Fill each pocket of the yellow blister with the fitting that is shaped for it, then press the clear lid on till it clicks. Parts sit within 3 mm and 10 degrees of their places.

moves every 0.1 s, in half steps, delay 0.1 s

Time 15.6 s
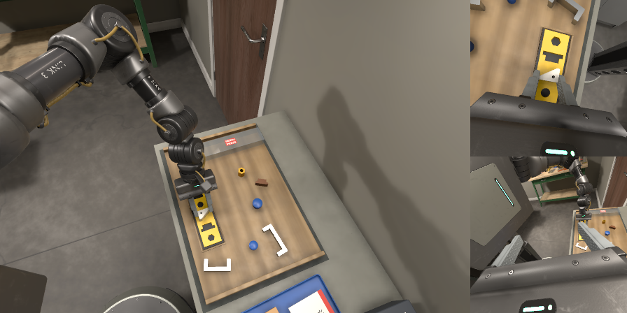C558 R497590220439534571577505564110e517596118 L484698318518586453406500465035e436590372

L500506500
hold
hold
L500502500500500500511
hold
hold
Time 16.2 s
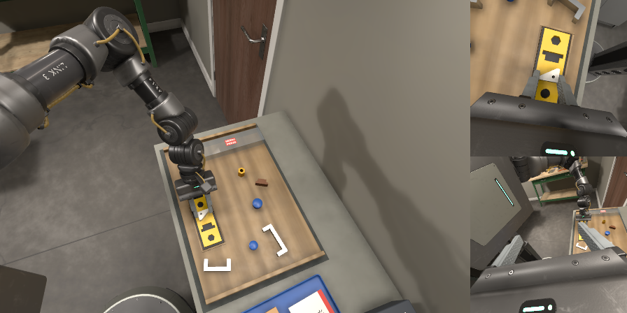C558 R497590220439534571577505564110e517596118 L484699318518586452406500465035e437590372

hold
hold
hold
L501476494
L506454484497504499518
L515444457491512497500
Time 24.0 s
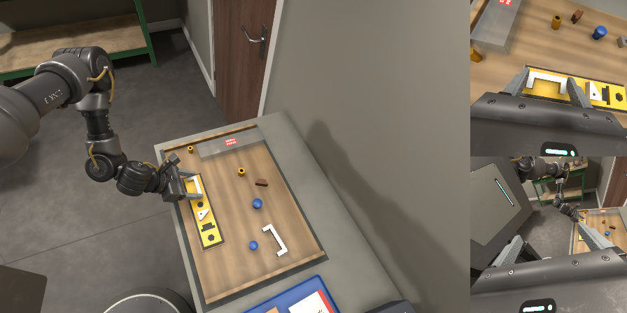C558 R497590220439534571577505564110e517596118 L478697341568569525535500406074e418608370

L500508500
L499508498
L498504501
hold
hold
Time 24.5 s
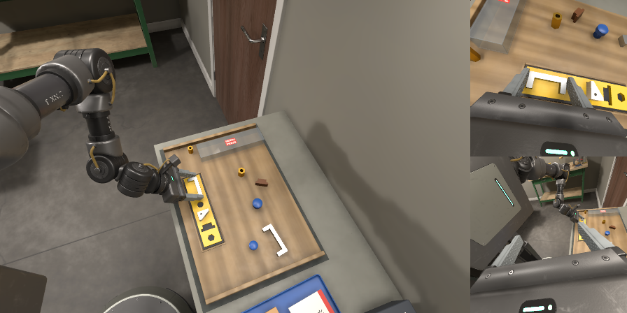C558 R497590220439534571577505564110e517596118 L478698341568569525534500406074e419609370

hold
L500502500500498500511
Le509502499
hold
hold
hold
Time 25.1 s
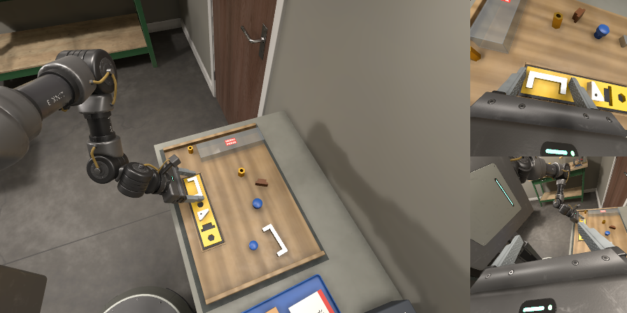C558 R497590220439534571577505564110e517596118 L478698341568569526535500406085e420609370

hold
L498478501500502500500
L497456507500504500490
L495444525502512499500
L491442542502522499482
L485456555500530500500
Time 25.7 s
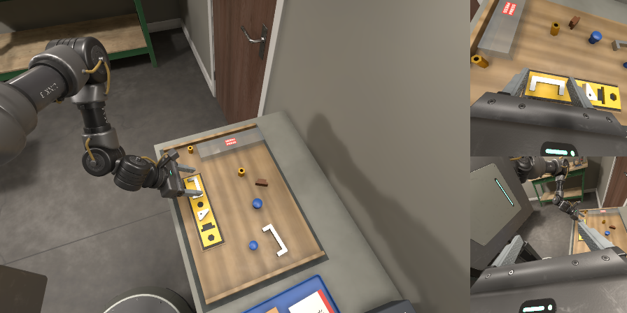C558 R498590220439534571577505564110e517596118 L477689344570569522529501404068e412595374

L482476560499532498490
L479488564499534498500
L480494565499534498490
L480500565499534498500
L481506562500534500500
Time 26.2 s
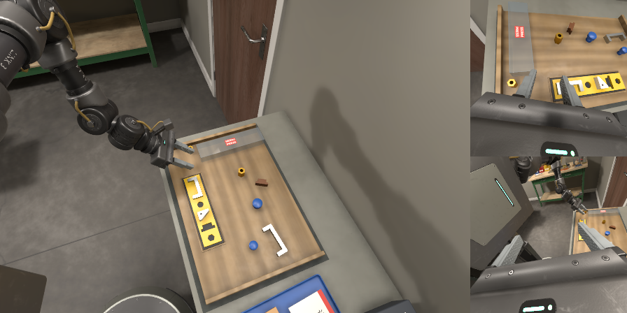C558 R497590220439534571577505564110e517596118 L472684361574567499499500400044e400579376

L481510562500534500500
L482512560499532498500
L484512546499526498500
L490510533500518500500
L494506516500510500500
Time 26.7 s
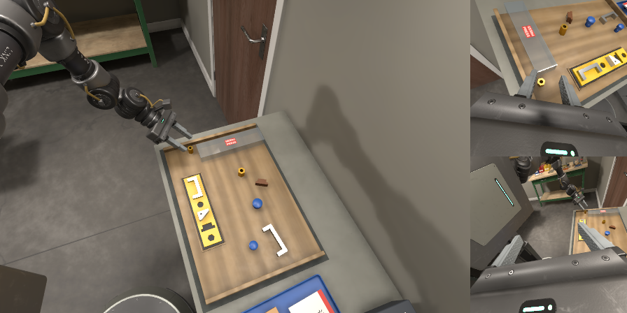C558 R497590220439534571577505564110e517596118 L467687376571567478471500404044e401580376

hold
hold
hold
L508520497500498500482
L515540497500496500500
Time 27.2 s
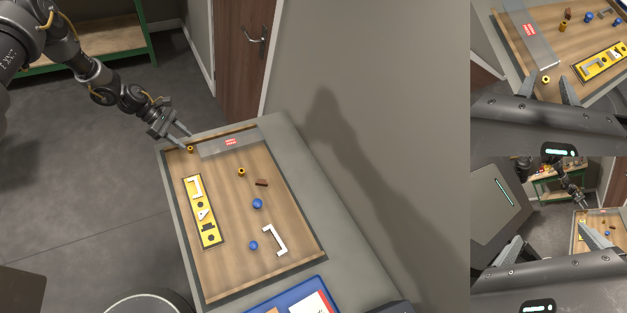C558 R497590220439534571577505564110e517596118 L467688377571567477469500405044e403583376

L514548496
L509542499
L503524498
L499508498
hold
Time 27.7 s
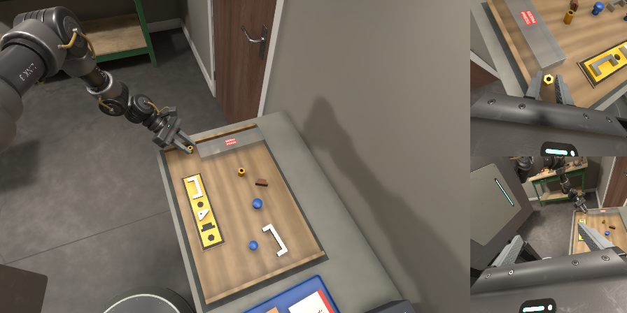C558 R498590220439534571577505564110e517596118 L470697377571567477470500405026e408591375

L499500498500498500474
hold
hold
hold
hold
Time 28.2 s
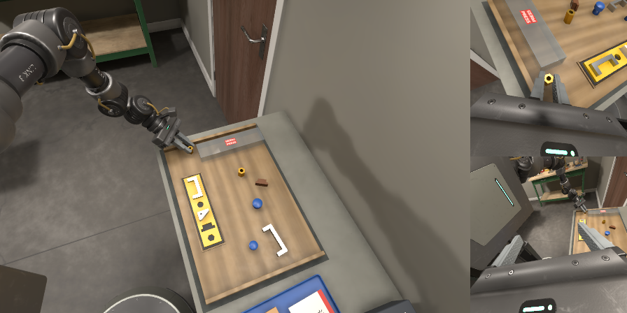C558 R497590220439534571577505564110e517596118 L469697376571567478471500404016e408591375

hold
L502476496
L505452485500502500500
L512438459500508500500
L519438430500512500500
L525450410500514500500
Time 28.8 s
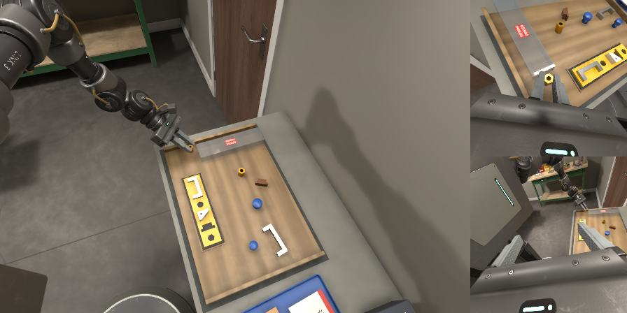C558 R497590220439534571577505564110e517596118 L472686368570567475467500406016e402580376

L529466398500516500500
L530480395500516500500
L528488393500516500500
L530494392498516501500
L531498389498516501500
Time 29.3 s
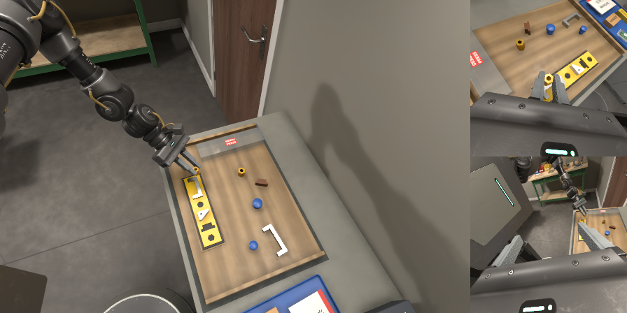C558 R497590220439534571577505564110e517596118 L480681340566567466453500411016e403580376

L529504390500516500500
L530510392499516498500e552540499
L528516396499516498500e563546495
L529522402500514500500
L523532411500512500500
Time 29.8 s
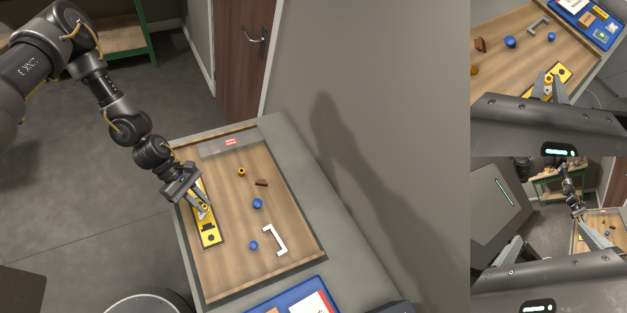C558 R497590220439534571577505564110e517596118 L489685308560567455440500420016e418592375

L519540426500510500500
L512542449500508500500
L506540472
L502526489
hold
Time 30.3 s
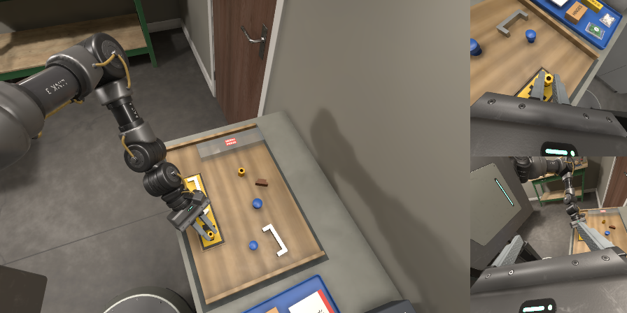C558 R498590220439534571577505564110e517596118 L491694299557567453436500423016e428604371

hold
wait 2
L500502500
L499506503
L498508501
L499510498
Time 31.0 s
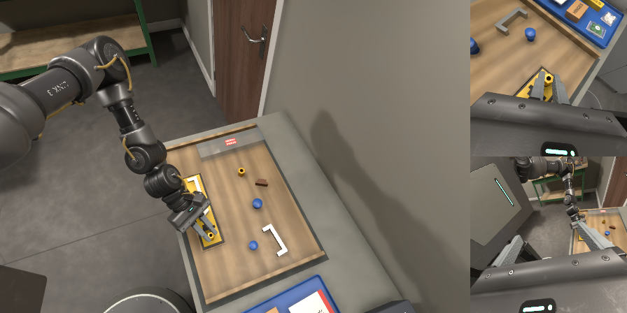C558 R497590220439534571577505564110e517596118 L491695299558567453437500423016e428604370

L499510498
L500506500
hold
hold
L500502500500502500511
hold
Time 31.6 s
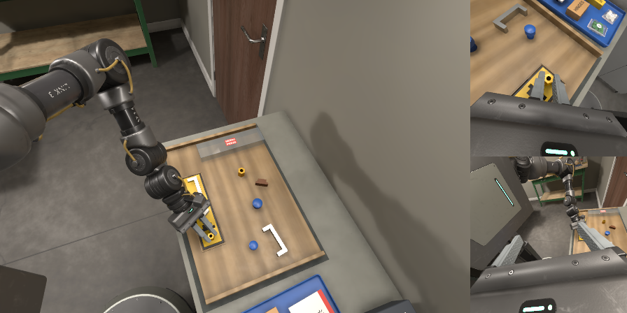C558 R497590220439534571577505564110e517596118 L491696299557567452436500423016e429605370

hold
hold
hold
hold
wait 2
L507476500500500500512
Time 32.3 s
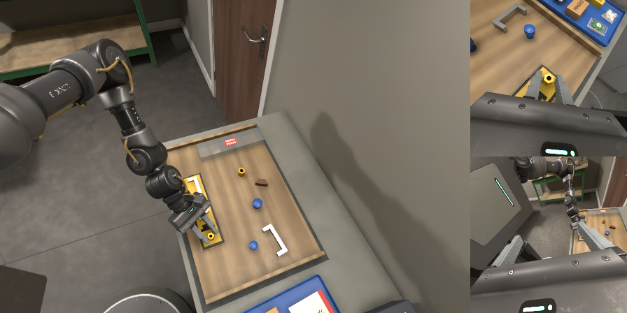C558 R497590220439534571577505564110e517596118 L491697299557567452436500423027e429605370

L521454499500500500523
L552450492e527474504
L581458485500502500500
L599476483501504502500
L600494485501504502500
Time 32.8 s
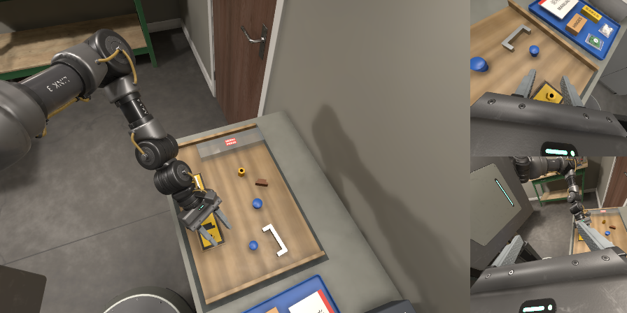C558 R497590220439534571577505564110e517596118 L504687297557567451435500424050e438601370

L581504488500504500500
L558506491
L528504496
hold
hold
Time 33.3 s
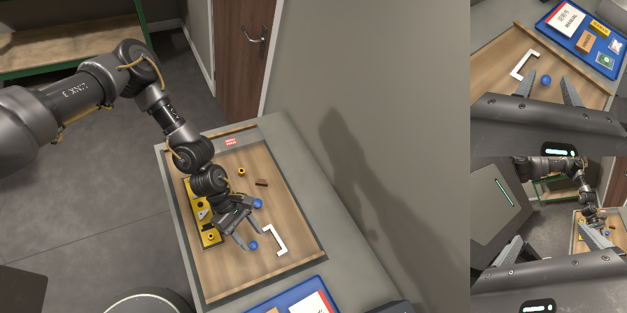C558 R498590220439534571577505564110e517596118 L520687294555567450433500425050e447603366

L500500500
L502502499500500500490
L504512495
L507524493
L508534490
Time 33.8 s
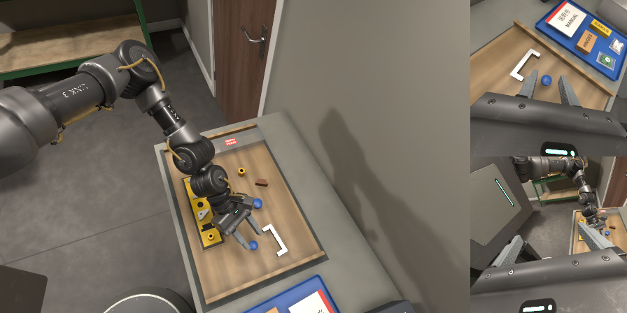C558 R497590220439534571577505564110e517596118 L521689294555567450433500425040e448605364

L509538492
L506534494
L503526498
L499516498
hold
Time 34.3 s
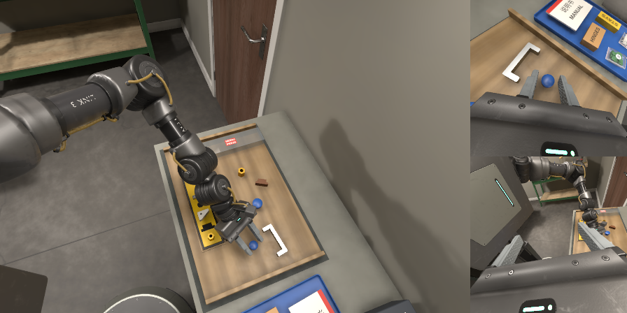C558 R497590220439534571577505564110e517596118 L523698292555567450433500425040e451610361

hold
L500498500500500500460
hold
hold
hold
hold
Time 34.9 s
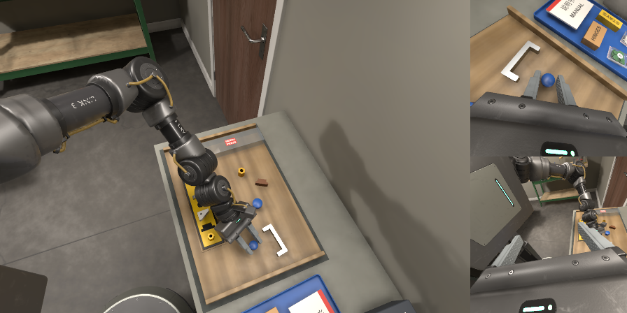C558 R497590220439534571577505564110e517596118 L522698292555567450433500425025e451610361

hold
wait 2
L497478502
L491454508e489464519
L472440523
L450438537
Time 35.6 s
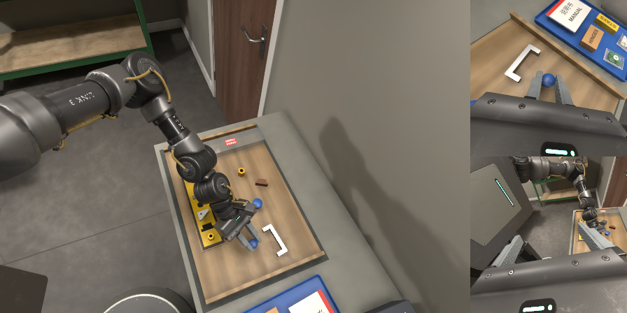C558 R498590220438534571577505564110e517596118 L521691294556567450433500425024e447604365

L433452551
L424470559
L419488562
L418498565
L418508565
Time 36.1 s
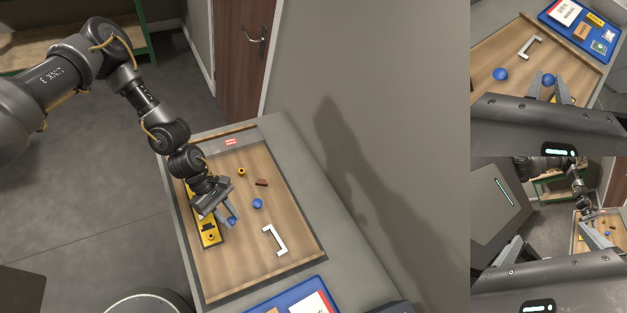C558 R497590220439534571577505564110e517596118 L502682309556567450434500425024e425593374

L422518560
L431532555
L443542544
L464546528
L483544514
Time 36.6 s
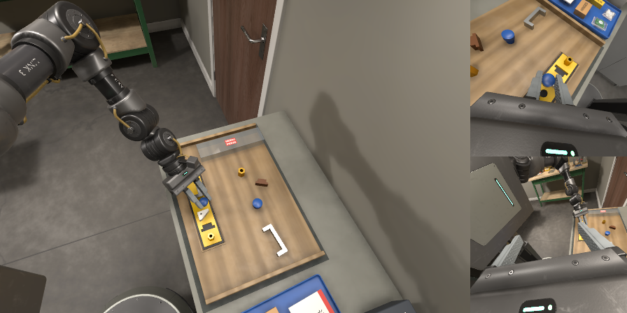C558 R497590220439534571577505564110e517596118 L483691324555567450433500425024e415591375

L494526506
L498508501
hold
hold
L500500500
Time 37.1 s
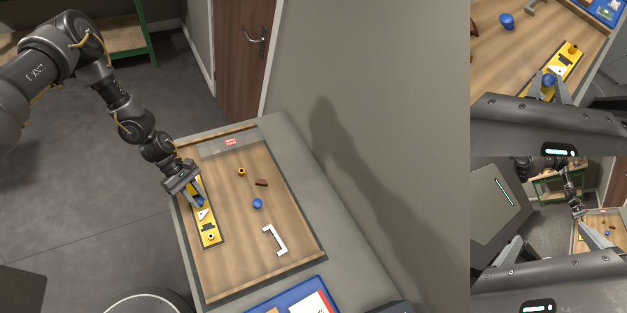C558 R497590220439534571577505564110e517596118 L482695324555567450433500425024e416593375

L500502500
L502506499
L502508499
L500510500
L498510501
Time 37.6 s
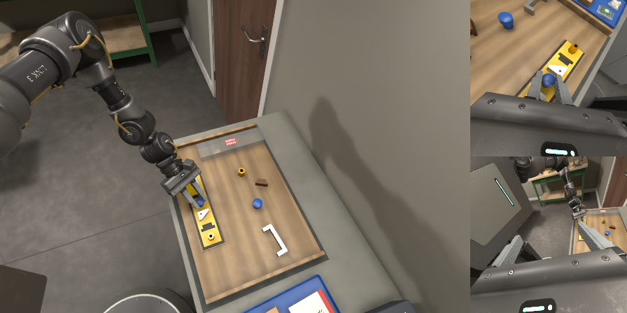C558 R497590220439534571577505564110e517596118 L482696324555567450433500425024e417594374

L500496500
hold
hold
hold
hold
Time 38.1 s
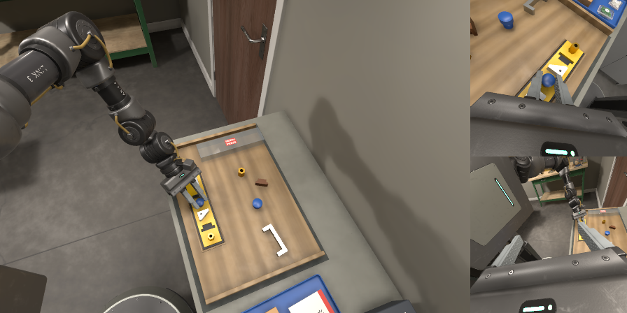C558 R497590220439534571577505564110e517596118 L482696324555567450433500425024e417594374

hold
hold
L502502499
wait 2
L501500502
L499500503
L497500502
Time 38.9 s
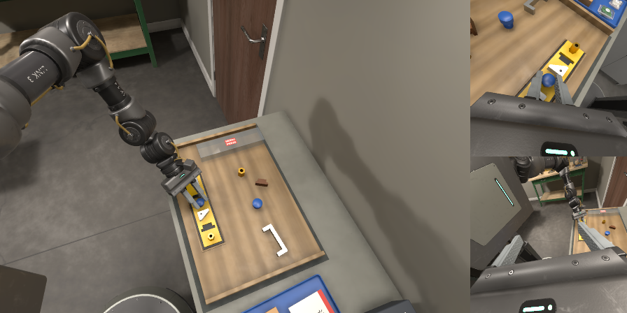C558 R497590220439534571577505564110e517596118 L482696324555567450433500425024e417594374

L496500501
L496500498
L499500496
hold
L503500498
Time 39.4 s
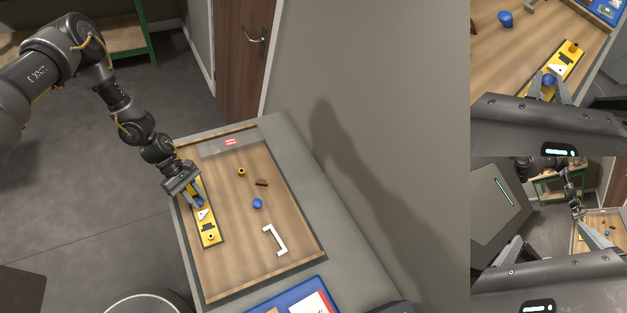C558 R497590220439534571577505564110e517596118 L482696324555567450433500425024e417594374

L503502501
L500506500
L498508501
hold
hold
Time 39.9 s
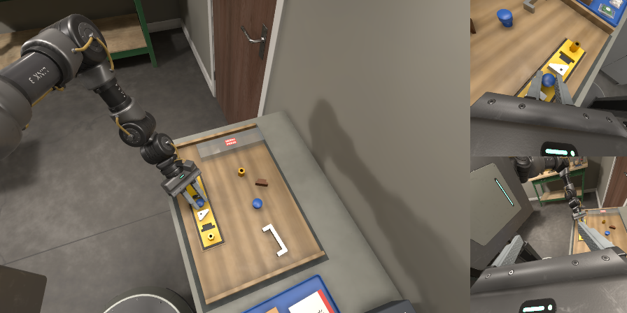C558 R497590220439534571577505564110e517596118 L482697324556567450433500425024e417595374

L500502500500500500512
hold
hold
hold
hold
hold
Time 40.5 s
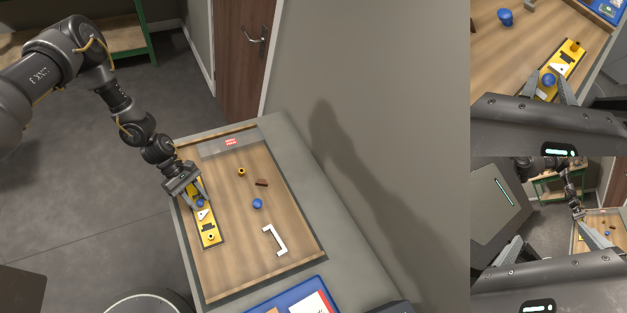C558 R497590220439534571577505564110e517596118 L482697324556567450433500425036e417595374

hold
L500476500500500500508
L506454501501498502500
L526442511505492504500
L551442524507484507500
L574454533508474512500
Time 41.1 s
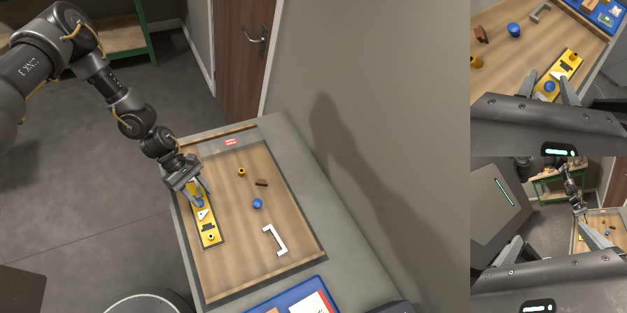C558 R497590220439534571577505564110e517596118 L488686327557570456438500421044e414588376

L589472538509470513500
L594488539509468513500
L595496543508466516500
L592504543508468516500
L590508539507468515500e583512484
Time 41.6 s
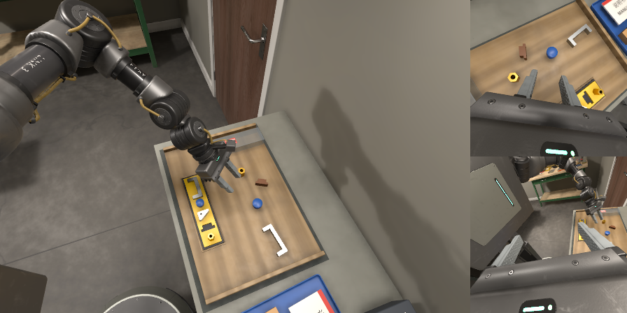C558 R497590220439534571577505564110e517596118 L515683339556581480467499406044e427590374

L586516537505470516500
L579522534504472514500
L557526525505478511500
L537524517503486508500
L514514507
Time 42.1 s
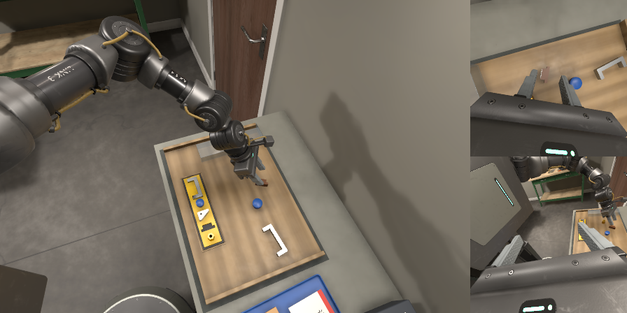C558 R498590220439534571577505564110e517596118 L531689346550587493486500401044e446594368

L501504502
hold
hold
L506522498500500500488
L513544498
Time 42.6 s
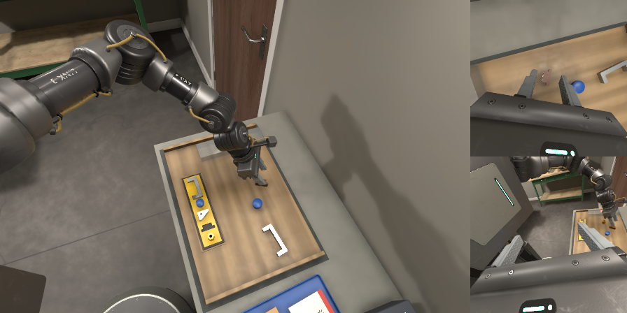C558 R497590220439534571577505564110e517596118 L531691346549587493486500401044e448595367

L511550498
L504544499
L500526500
hold
hold
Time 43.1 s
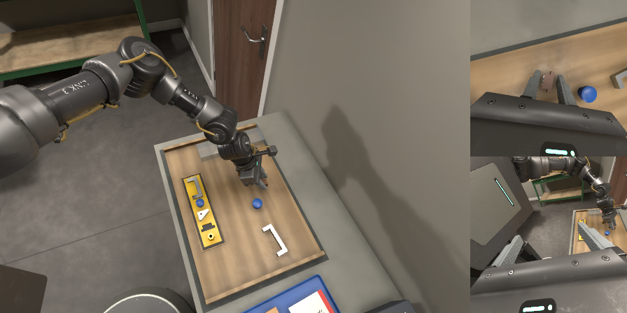C558 R497590220439534571577505564110e517596118 L533700346549587493486500401032e451601365

L500498500502500499468
L500500500
hold
hold
hold
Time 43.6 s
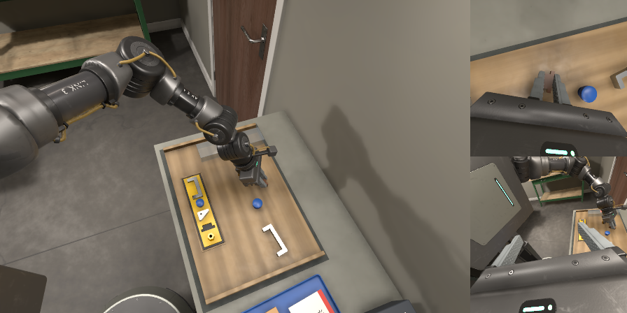C558 R497590220439534571577505564110e517596118 L533700346550586493486500401017e451601365

hold
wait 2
L494478494500498500500
L486456485500494500500
L466448470500488500500
L445452452498482501500
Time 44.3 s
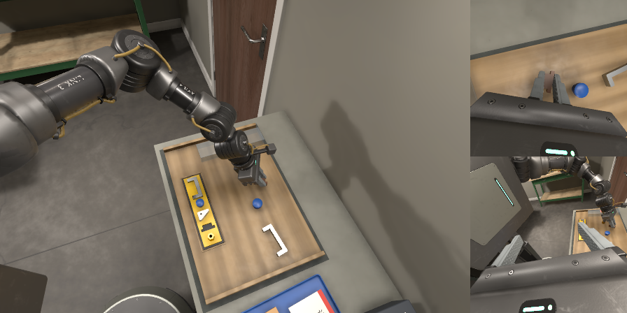C558 R498590220438534571577505564110e517596118 L529693342550586496491500400017e447597367

L430462440500478500500
L423476433500476500500e482490509
L419490431500474500500
L422498431500474500500
L420508433500474500500
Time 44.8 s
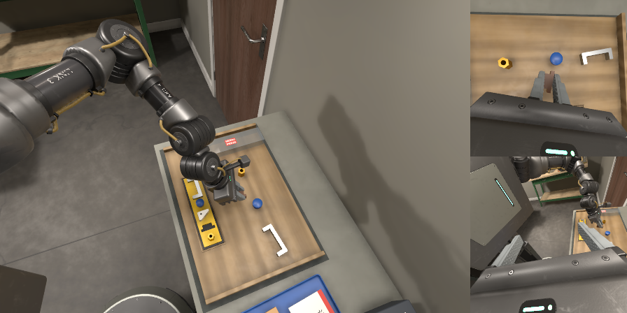C558 R497590220438534571577505564110e517596118 L508686325550586507514500401017e442596369

L421518434501476502500
L426526438501478502500
L438532445500478500500
L456536462500484500500
L474536479500490500500
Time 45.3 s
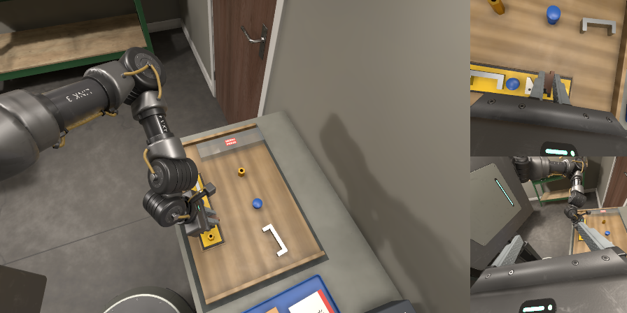C558 R498590220439534571577505564110e517596118 L490694309548586518534501406017e451609361

L487524492
L493510497
hold
hold
hold
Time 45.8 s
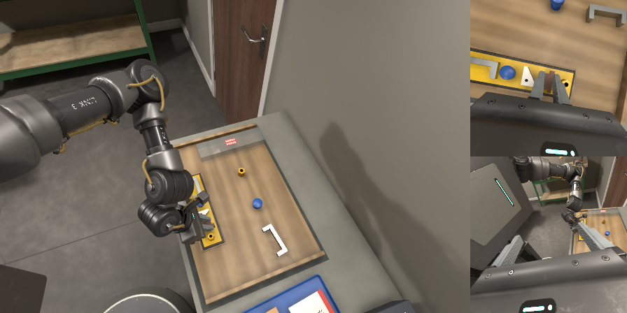C558 R497590220439534571577505564110e517596118 L489697308547586518535500406017e451611360

hold
L502498499
hold
hold
hold
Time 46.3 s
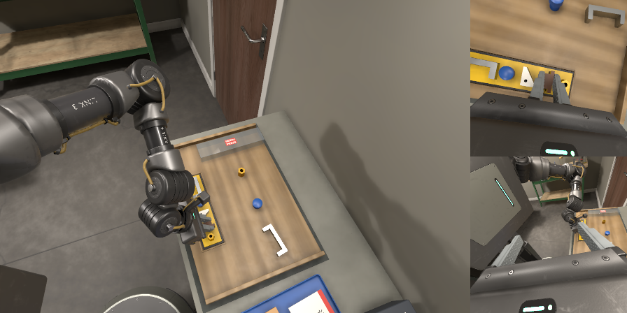C558 R497590220439534571577505564110e517596118 L489696308547586518535500406017e451611360

hold
L500504500
L501506502
L500508500
L500510500
L500500500
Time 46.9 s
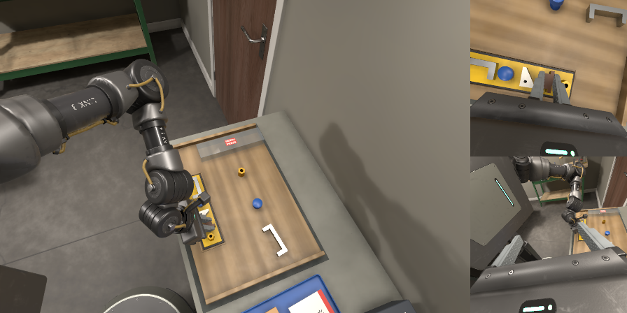C558 R497590220439534571577505564110e517596118 L489697308548586518535500406017e450611361

hold
hold
hold
hold
hold
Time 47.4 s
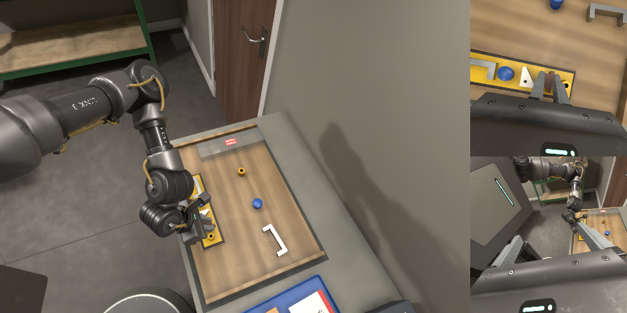C558 R497590220439534571577505564110e517596118 L489697308547586518535500406017e450611361

hold
hold
L501502502
hold
L498500501
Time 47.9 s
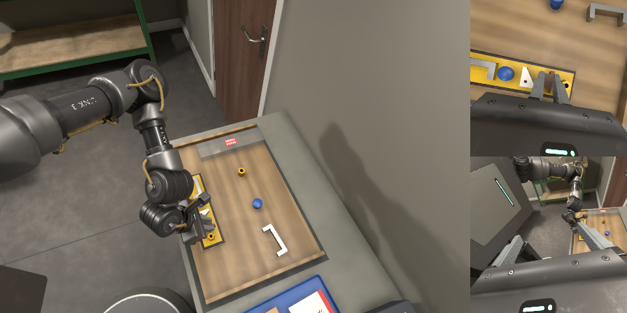C558 R497590220439534571577505564110e517596118 L489698309547586518535500406017e450611361

hold
L497500499
L498500497
hold
L501500497
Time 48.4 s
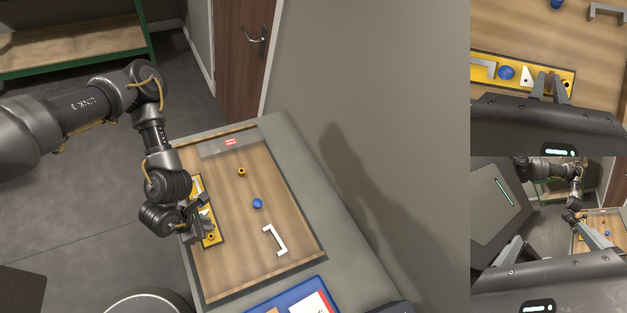C558 R497590220439534571577505564110e517596118 L489698308547586518535500406017e450611361

L502500499
L503500501
L504500502
L501502502
L498506501
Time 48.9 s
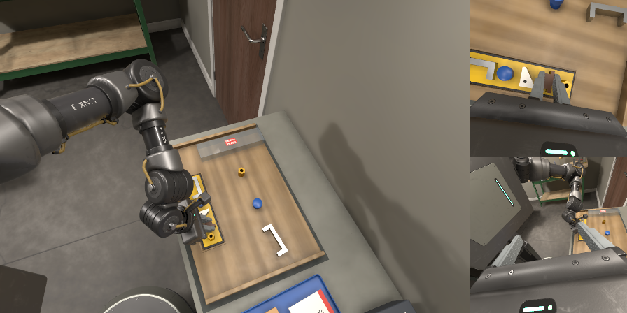C558 R497590220439534571577505564110e517596118 L490698308547586518535500406017e450611361

hold
hold
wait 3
L499500498
L497502499
hold
